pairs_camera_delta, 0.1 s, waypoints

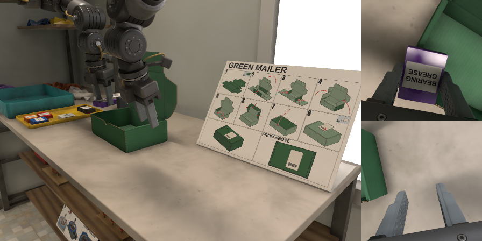R -85 -3 743, 18 80 58, 64 35 -68, 40. L -278 -72 1038, 10 90 43, 83 17 -53, 49. Base. Camera 354, 0 -96 -29

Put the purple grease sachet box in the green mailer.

R: position x=+0 y=+0 z=+0 rotation rx=-0.1 ry=-0.1 rz=-0.3 | L: position x=+88 y=+18 z=-79 rotation rx=+0.0 ry=+13.4 rz=+3.9 grip=-5 | base forward=+0 left=+0 turn_left=+0.1
